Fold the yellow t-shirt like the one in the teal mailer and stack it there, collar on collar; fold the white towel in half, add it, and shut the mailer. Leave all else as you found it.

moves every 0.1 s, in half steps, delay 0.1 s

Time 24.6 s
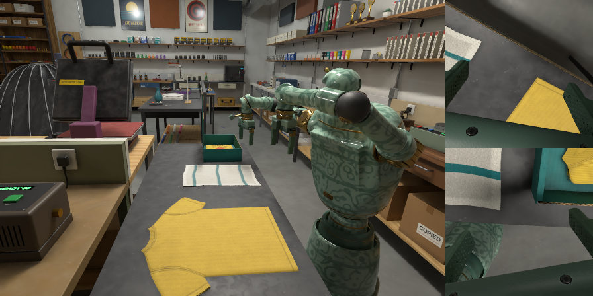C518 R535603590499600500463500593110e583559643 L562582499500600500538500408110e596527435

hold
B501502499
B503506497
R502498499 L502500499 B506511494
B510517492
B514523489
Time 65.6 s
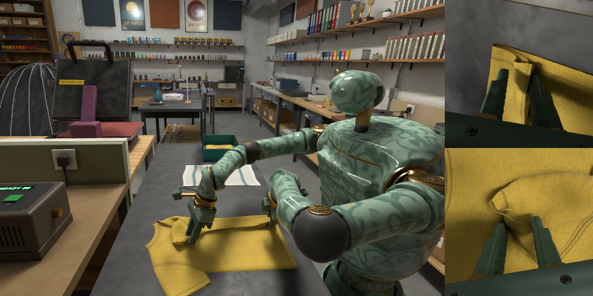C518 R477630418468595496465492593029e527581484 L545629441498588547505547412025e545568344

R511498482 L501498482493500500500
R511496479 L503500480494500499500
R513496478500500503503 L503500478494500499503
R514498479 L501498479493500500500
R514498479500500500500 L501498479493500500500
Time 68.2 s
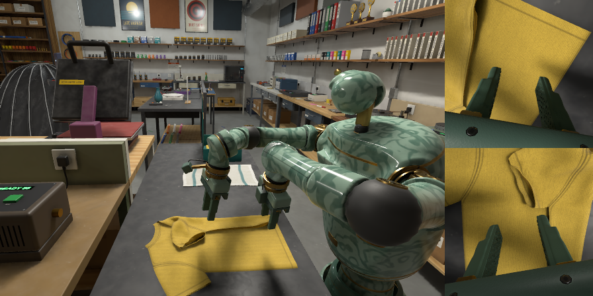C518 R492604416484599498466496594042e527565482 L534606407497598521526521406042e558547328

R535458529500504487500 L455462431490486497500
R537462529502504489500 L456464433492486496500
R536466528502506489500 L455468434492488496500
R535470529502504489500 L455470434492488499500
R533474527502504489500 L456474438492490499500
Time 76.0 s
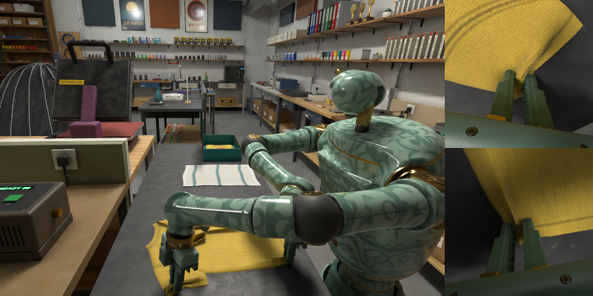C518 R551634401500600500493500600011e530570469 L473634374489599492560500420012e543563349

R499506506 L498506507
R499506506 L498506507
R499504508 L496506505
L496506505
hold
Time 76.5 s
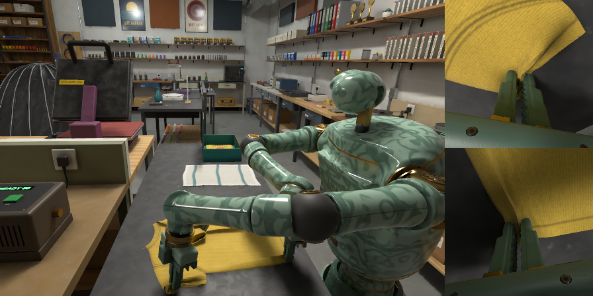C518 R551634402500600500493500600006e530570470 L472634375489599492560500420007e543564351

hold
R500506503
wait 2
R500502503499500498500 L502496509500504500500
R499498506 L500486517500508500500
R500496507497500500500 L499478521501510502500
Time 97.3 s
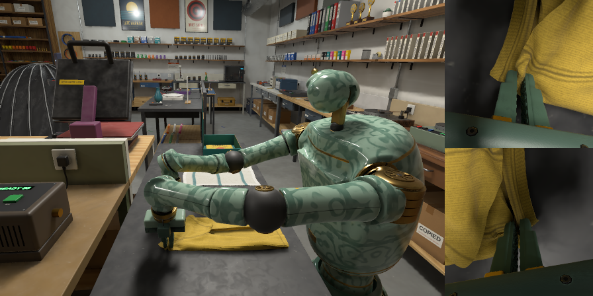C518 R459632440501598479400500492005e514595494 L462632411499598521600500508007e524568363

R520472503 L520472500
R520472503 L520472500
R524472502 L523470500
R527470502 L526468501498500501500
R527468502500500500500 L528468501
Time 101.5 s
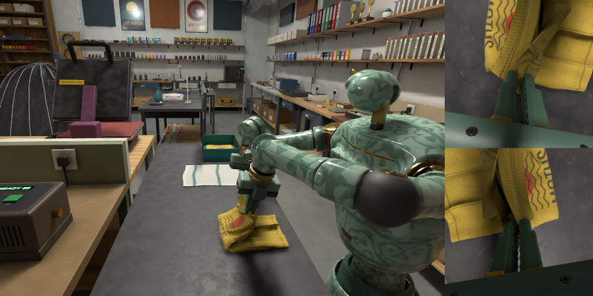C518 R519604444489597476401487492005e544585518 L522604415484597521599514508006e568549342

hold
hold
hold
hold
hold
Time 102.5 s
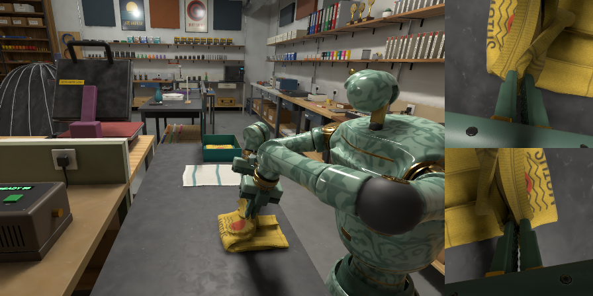C518 R520608444480595474403477493004e545590519 L523608415475595521597524508006e569551340

R514532499495500524500 L514532499499502521500
R517534500495500524500e529560508 L517532500498500524500
R521532501497500525500 L520532500499500526500
R524530502497498525500 L523530500499502526500
R526528501495498524500 L526528501498502524500
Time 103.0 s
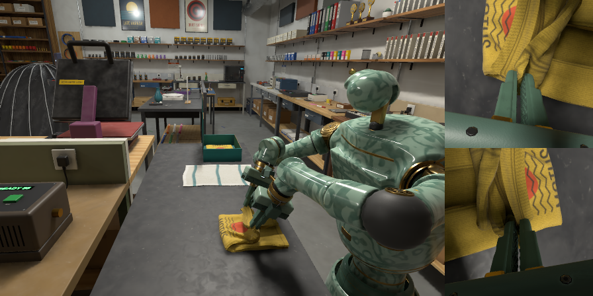C518 R525617444460587471410457493004e552604522 L527617415456588520590543507006e570555336

R524524502497500522500 L527524502499500521500
R527520502496500521500 L527522502499500518500
R527516502496500518500 L526518501499500518500
R524514502496500515500 L523514500499500516500
R516510501 L516508501500500510500
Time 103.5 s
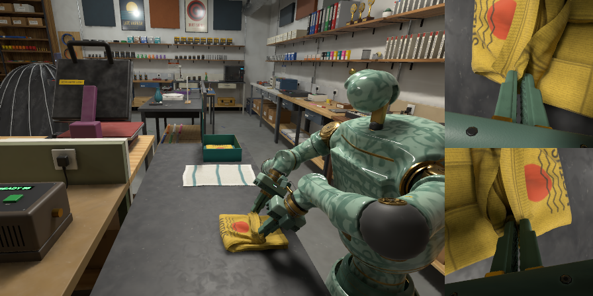C518 R531623445445577468420441495004e560615525 L533623415441578519580559505006e570559336

R506502501501500504500
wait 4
R500500500
hold
R501502502
R501500502
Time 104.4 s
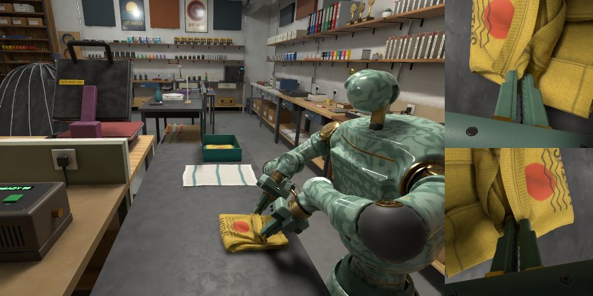C518 R532624445443576468421438495004e561617525 L535624415439577519579561506006e569560336

hold
hold
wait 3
R506498501499500496500 L504498499500500497500
R508498501500500493510 L510498500500500493505
R508496501500500490507 L511498502500500490500
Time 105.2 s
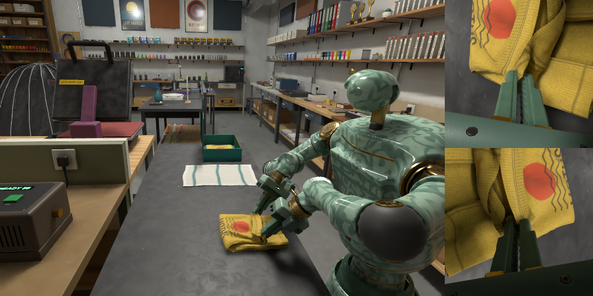C518 R532624445444576468421439495004e561617526 L535624415439577519579561506006e570560336

R508498501502498486516e492494493 L508500501500500487519
R506498501503500480500 L506500501501500482500
R504500499503500478534 L504500499502500476517
R503500500503500478500 L503498500503502478500
R503500500501500479513 L503500500503500478513
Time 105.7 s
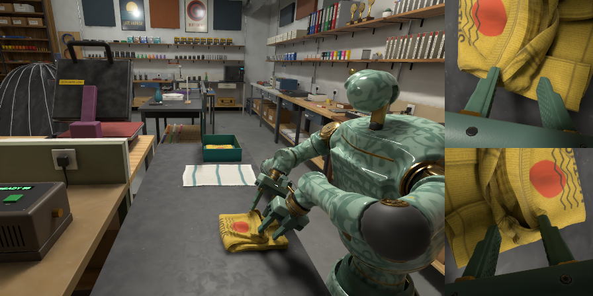C518 R534624445455584469413451494047e559614524 L537624416451585520587549506047e570559335

R503500500503500480500 L503500500503500480500
R503500500502500483500 L503500500502500483500
hold
R500498500500500497500 L500500500500500497500
hold
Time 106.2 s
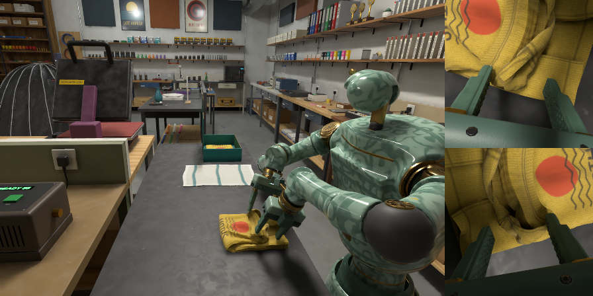C518 R534624445469590470406465493060e555609524 L537624416465591522594535507060e571559334

hold
hold
hold
R497498500501500494507 L498496501499500496508
R493498498501500492516 L494494502498500491516
R490496497502500489500 L492494503499500488500
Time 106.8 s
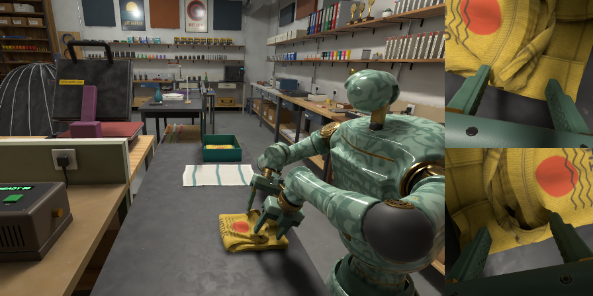C518 R534624445471591471406468493076e555609524 L536624416467592522594533507075e571559335

R493496498503500488509 L494496502500500487509
R493498498503500488500 L496498501500500487500
R496500498503500488503 L497500502500500487503
R497502500503500488500 L500502503500498487500
R500504500503500488500 L500504500500498487500e496494505
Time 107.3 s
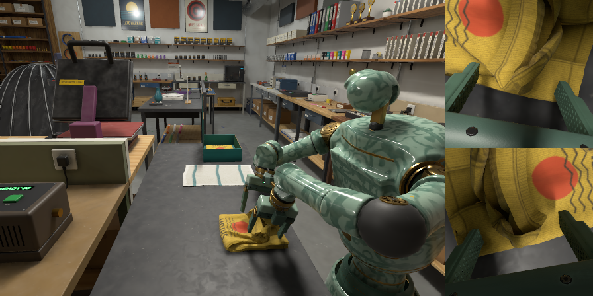C518 R532623444481594473403479492088e552605522 L535623416477595522597522507088e569558336

R500510500502500486500 L502508499501500484500
R503514500501500484500 L501512502502502483500
R503514500502500483500 L502514503502500483500
R503508500502500486497e500502493 L503510500502500486497
R508504501501500492500 L507504500
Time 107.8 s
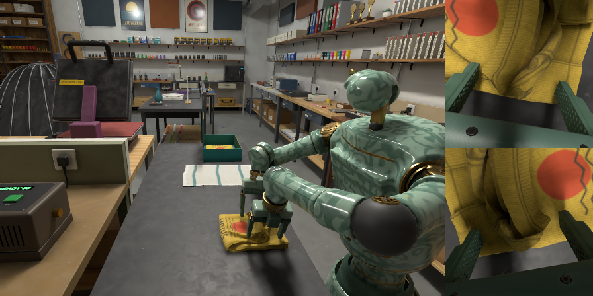C518 R532627444495597475401492492086e551604521 L535626416491597523599507507088e568559338

R514502502 L514500499500500497500
R520498503 L521498501
R525498503500500500497 L527498502500500500497
R531498504 L530498503
R534498505 L532498503
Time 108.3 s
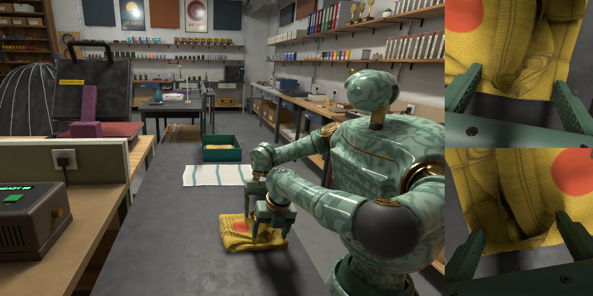C518 R536627445497597475400495492082e552604522 L540627417493597523600505507082e568560338

R532498503 L534498505
R531498504500500500495 L532498503500500500495
R528498504 L530498503
R527498502500500500497 L527498502500500500497
R524498502e501504502 L524500502
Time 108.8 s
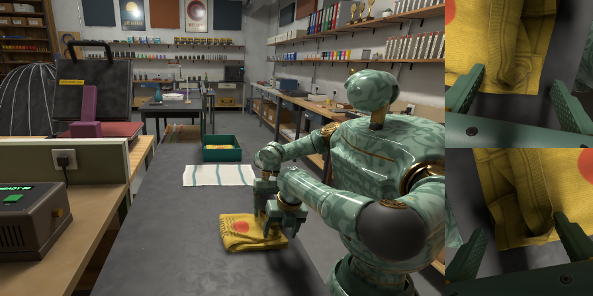C518 R544627446497597475400494492074e552603524 L548626418493597524600505507074e569560336

R524498502500500500497 L522500503500500500497
R524500502 L522498503
R521498504500500500497 L521498501
R520498503 L521498501
R518498501 L520500503500500500495
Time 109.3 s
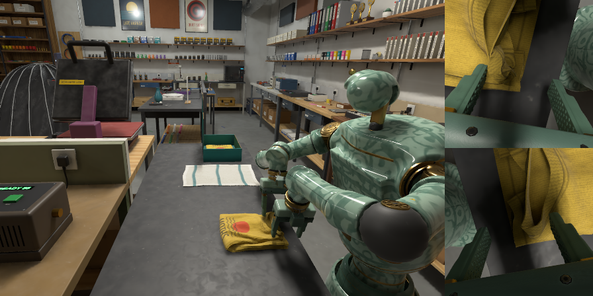C518 R550626447496597475400494492068e552604525 L553626418493597524600505507071e570560335

R518500501 L518500501
R520498503500500500495 L518498501
R520498503 L518498501
R517498502 L517498502
L511500502
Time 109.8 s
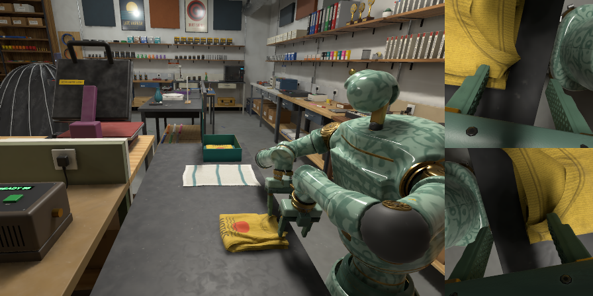C518 R555626447496597475400494492063e552603526 L558626419493597524600505507066e570560335

L504500502500500500497
hold
hold
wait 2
R503476500502500499500 L503476498
R502452503504500499500e474450489 L505452496
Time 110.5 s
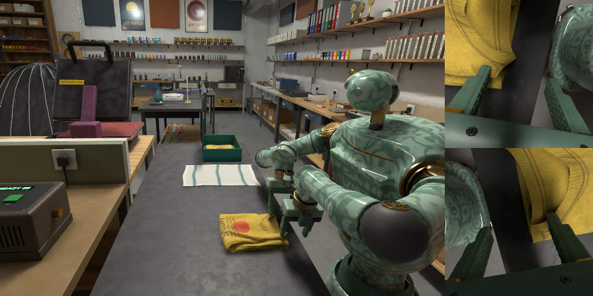C518 R555626447497597475400494492063e552603526 L558626419493597524600505507063e570560335

R502438503507502500500e470434487 L504438492498504501500
R498442504509500498504 L503438488497508500500
R491444504512500499500 L501436482497514500500
R480444507512498499500 L499434476498522501500
R466444508512498499500 L493430465498528504500
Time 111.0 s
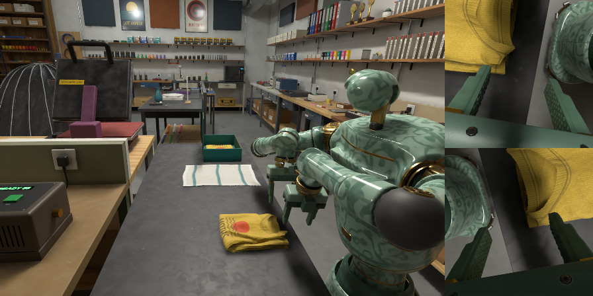C518 R554613448497598481400496492067e545586524 L559612416494597523600506502063e574552333

R454446509513498498504 L490428457497528502500
R442450509513498498500e492446489 L487432447497528502500
R433458511512498499500e496452491 L484438442497528502500
R428468512512498499500e498452497 L482446440497526502500
R427474513512500499504e498450491 L482452440497522502500
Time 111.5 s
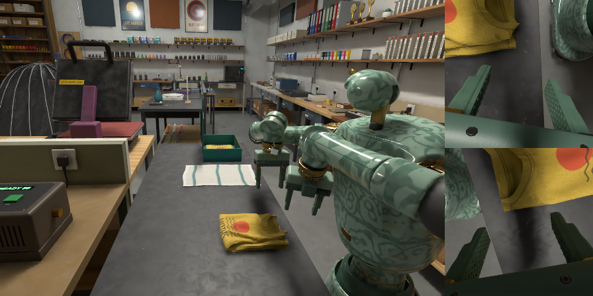C518 R542600450500600492401499490071e543570522 L556594404497597522597508477063e584544325

R428480512510500500500 L482460440497520502500
R434486510508500501500 L483466445497518502500
R460494507e500484493 L489480466498512501500
R485498504
hold
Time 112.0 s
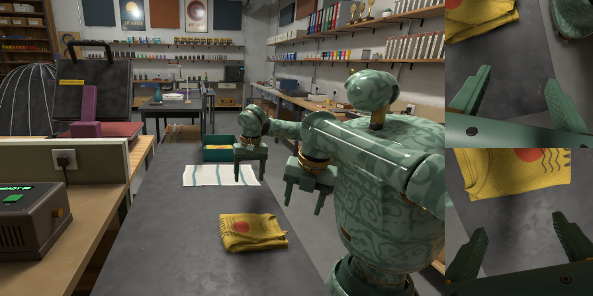C518 R525595453501600500401501489075e542562519 L552585390499598521592510461063e593542320

hold
hold
hold
R503498500
hold
R502498499
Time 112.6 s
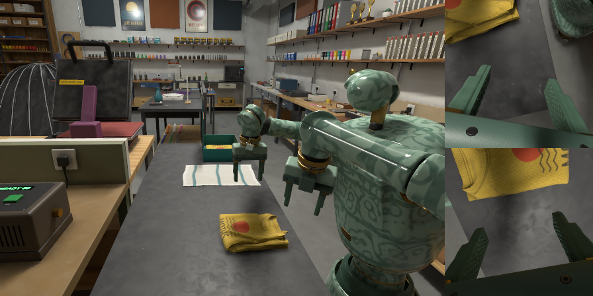C518 R525595453501600500401500489075e542562519 L552585390499598521591510461063e593542320

hold
hold
hold
R488510484500498500496
R475522467500498500492
R465528457
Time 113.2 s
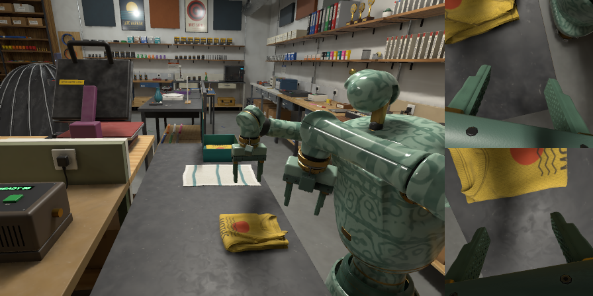C518 R523596451501600500401501489067e542562518 L552585391499598521591510461063e593542320

R465528457501500502495
R463530458
R463534458498500501495
R462536456498500501500
R465536457498500501494
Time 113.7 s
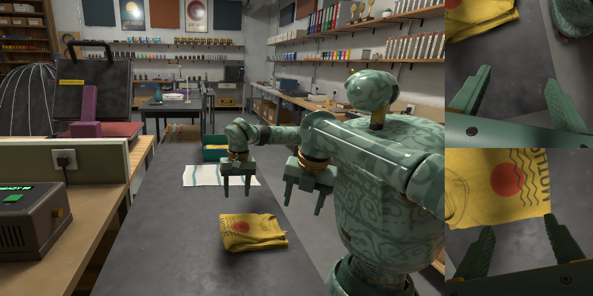C518 R513605440501600500401501489057e540568504 L552585391499598521591510461063e593542320

R468538461
R473540468500500503495e507536452
R481542474e507536462
R486540481e507532472
R490538487
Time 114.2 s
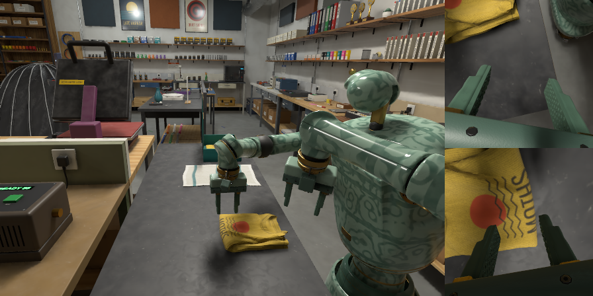C518 R506615431500600500401501488046e541577492 L552585390499598521592509461063e593542320

R492534493
R495534494
R496532495
R499528496
R499526498
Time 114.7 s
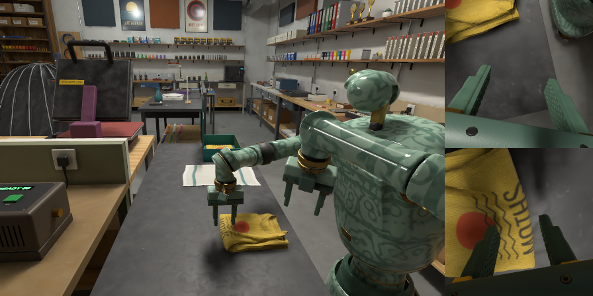C518 R504624429500600500401500488046e543583488 L552585390499598521591510461063e593542320

R500524500
R502522499
R502512499
hold
hold
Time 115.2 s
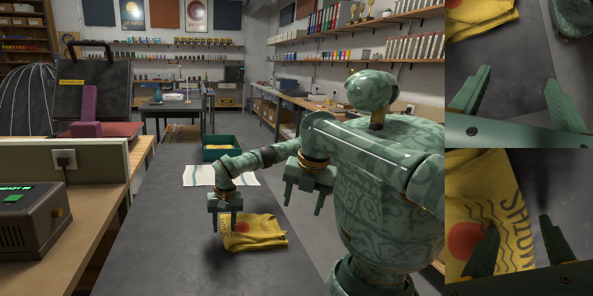C518 R504629429500600500401500488046e544586488 L552585390499598521592510461063e593542320

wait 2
R500500500
R500504500
hold
R503504500
R501504502
R501504502
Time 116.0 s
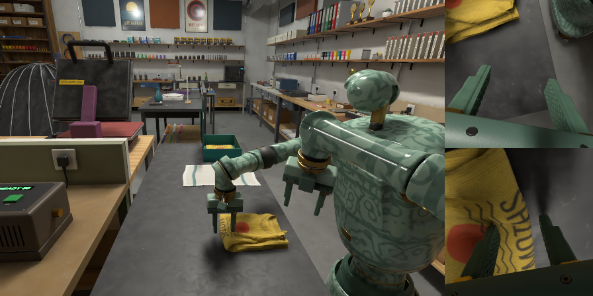C518 R504631429500600500401500488046e544587488 L552585390499598521592510461063e593542320

R500504500
R500504500
R500504500
R501504502
R503504500
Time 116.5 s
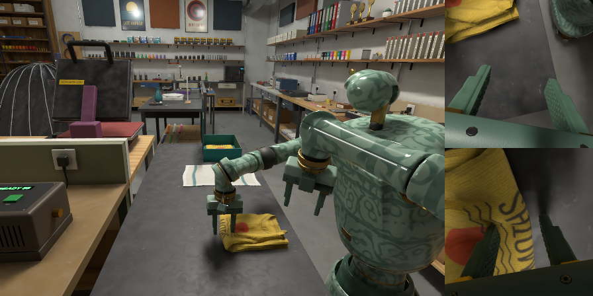C518 R504632429500600500401500489046e544588487 L552585390499598521591510461063e593542320

hold
R502502499
R500502500
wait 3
R500502500
hold
R503504500
hold
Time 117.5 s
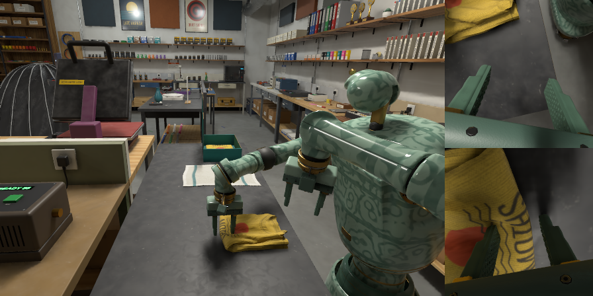C518 R504633429500600500401500488046e544588487 L552585391499598521591510461063e593542320

hold
R500502500500500500495
R503504500
R503504500500500500496
R506504501
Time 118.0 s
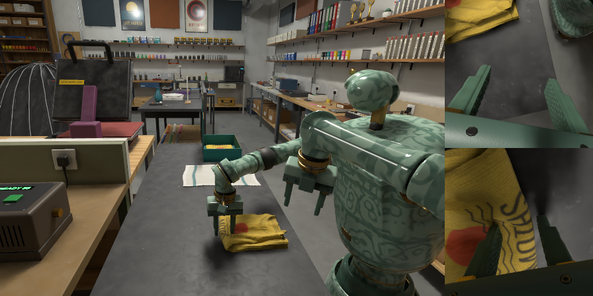C518 R504633429500600500401500488041e544588487 L552585390499598521591510461063e593542320

R506502501498500501491
R506504501
R504504502501500502497
R507504502
R507504502500500500496
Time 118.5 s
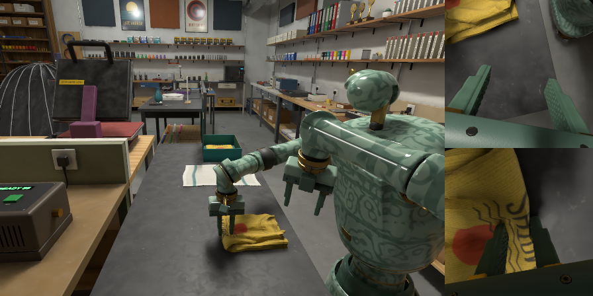C518 R506633429500600500401500488026e544589488 L552585391499598521591510461063e593542320

R507504502
R504504502500500500495
R506504501
R507504502500500500495
R507504502
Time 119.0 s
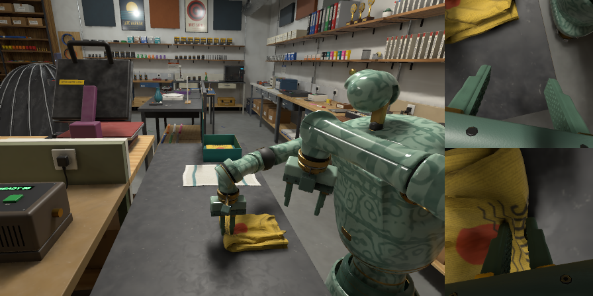C518 R507633429500600500401500488017e544589489 L552585390499598521591510461063e593542320

R507504502500502500493
R507504502500502500493
hold
R504504502
hold
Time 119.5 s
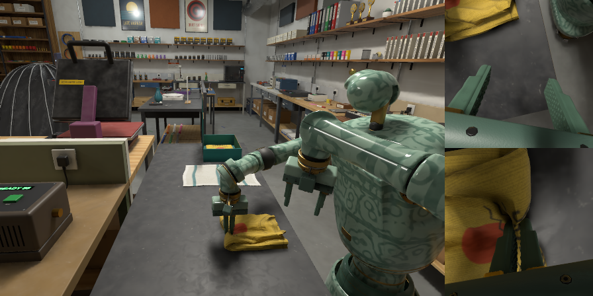C518 R508633429500600500401500489006e544589490 L552585390499598521591510461063e593542320

R503504500500500500490
hold
hold
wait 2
R504478502
R510456503
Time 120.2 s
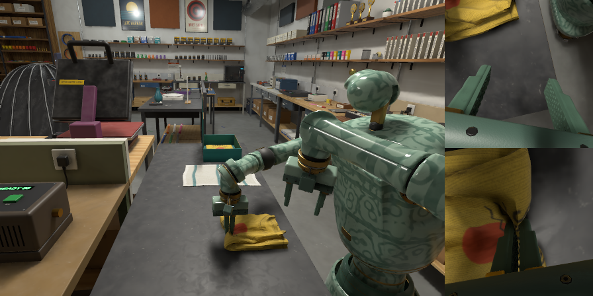C518 R508633429500600500401500489004e544589490 L552585391499598521591510461063e593542320

R512444503
R515444504 L503498500
R517444502500500500500
R520444503
R522444503500502500500
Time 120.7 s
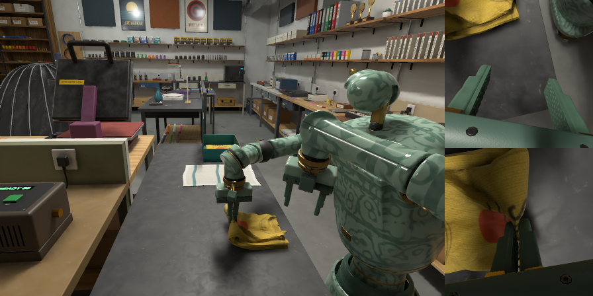C518 R511620430500600500401500489004e542581493 L552585390499598521591510461063e593542320

R526444505500506500500
R534444505500506500500
R538442504500506500500
R541444504502506499500
R539446505500508497500e500456510
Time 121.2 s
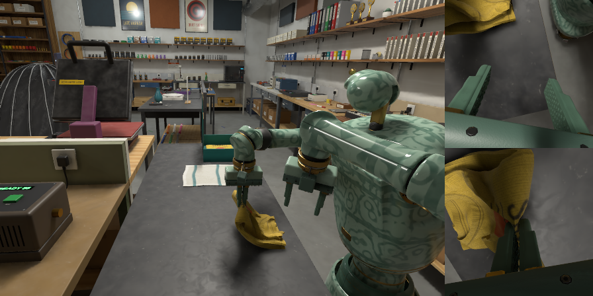C518 R519606431499600500400499493004e540569497 L552585390499598521591510461063e593542320

R534450505499510498500
R529454505500510500500
R526456505500516500500
R523458507500522500500
R521460511500524500500
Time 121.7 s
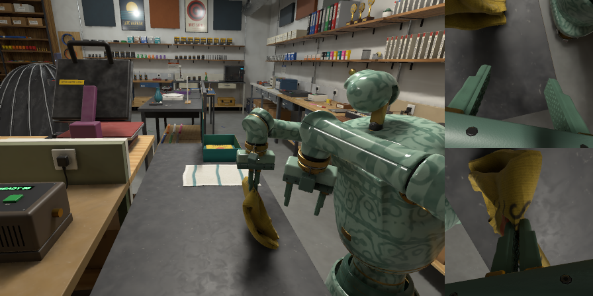C518 R527593432499600500400499502004e541557500 L552585390499598521591510461063e593542320

R518462514500524500500
R516464515500526500500
R515466516500526500500
R513470518502526499500
R510476517502526499500
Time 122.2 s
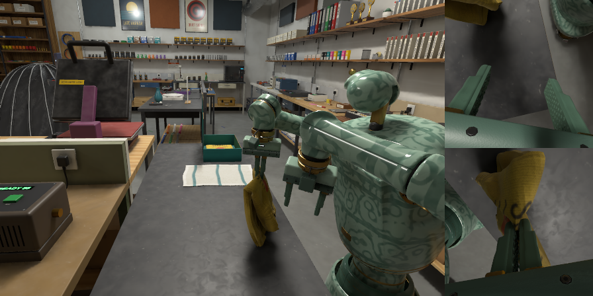C518 R532584435499600500403499525004e543546504 L552585390499598521591510461063e593542320

R506480515500526500500
R505482516500526500500e508482517
R505484516500526500500e505488514
R505486516500526500500e506484515
R502486516500528500500
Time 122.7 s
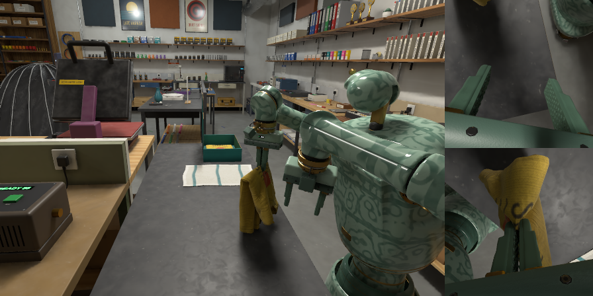C518 R534578439500600500411500546004e546540508 L552585391499598521591510461063e593542320

R503484518500526500500
R505486516500526500500
R503486518500526500500
R503488518500526500500
R503488518500524500500
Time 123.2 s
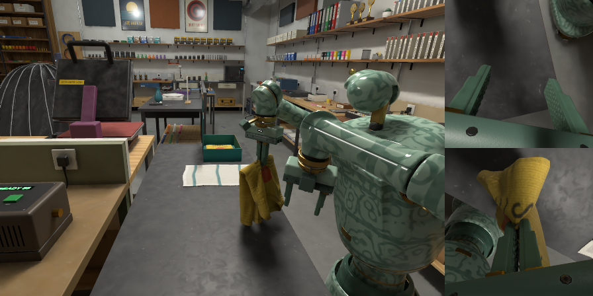C518 R534575444500600500425500566004e548535512 L552585390499598521591510461063e593542320

R503490518500524500500
R502490516500524500500
R500490517500524500500
R502490519500524500500
R502492519500524500500
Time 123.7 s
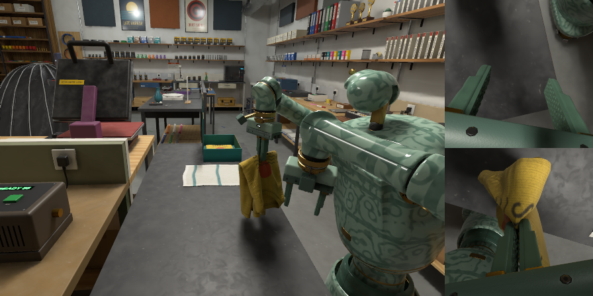C518 R534573448500600500441500581004e551531517 L552585390499598521592510461063e593542320

R502492516501522502500
R500494517501522502500
R500494517500522500500
R500494517500522500500
R500494517500522500500
